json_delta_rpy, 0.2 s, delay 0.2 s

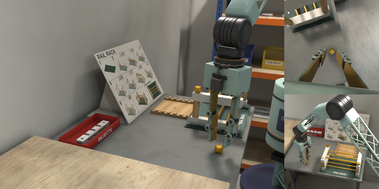R 837 0 858, 0 0 -100, 8 100 0, 45. Base. Camera 1700 452 1316, -69 -65 -32, -69 72 3

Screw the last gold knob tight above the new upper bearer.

{"arm": {"position": {"x": -0.3, "y": 0.1, "z": -15.7}, "grip": 0.26}}
